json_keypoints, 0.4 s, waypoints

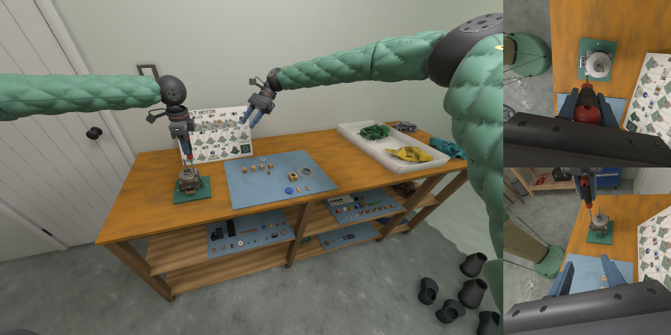R 819 75 1161, -46 55 -70, 77 64 0, 50. L 681 297 1110, 0 0 -100, 98 19 0, 33. Camera 151 10 1460, 77 6 -63, 7 -100 0
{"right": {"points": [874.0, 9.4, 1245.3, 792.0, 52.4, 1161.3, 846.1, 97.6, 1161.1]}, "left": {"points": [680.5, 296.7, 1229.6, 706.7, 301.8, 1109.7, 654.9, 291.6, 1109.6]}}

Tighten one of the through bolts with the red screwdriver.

{"right": {"points": [873.4, 9.3, 1245.5, 791.6, 52.5, 1161.5, 845.8, 97.6, 1161.4]}, "left": {"points": [680.4, 297.9, 1219.3, 699.5, 301.6, 1099.3, 661.8, 294.2, 1099.2]}}
